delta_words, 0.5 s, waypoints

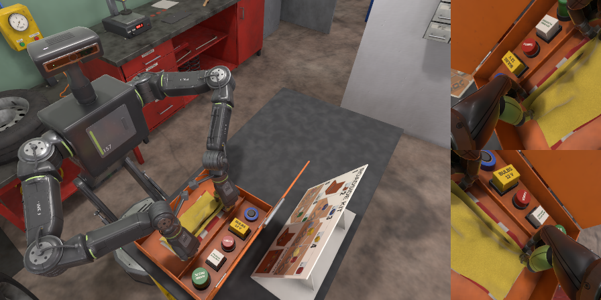R -186 898 389, -31 94 16, 83 35 -43, 0, tips 16 38 123, 17 53 124, 6 45 62, -10 43 56, -22 42 51. L -65 898 557, -24 94 25, -64 -35 68, 15, tips 15 -26 125, 15 -68 126, 7 -44 74, -10 -40 64, -21 -39 59. Base. Camera 932, -4 73 68, 100 5 0

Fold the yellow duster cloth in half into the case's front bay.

R right 6 up 8 near 5 open 15t499488501i498514501m500498512r500498508l501498509 L right 16 up 31 near 8 close 1t500500500i500500499m500500500r500500501l500500500 B500500500
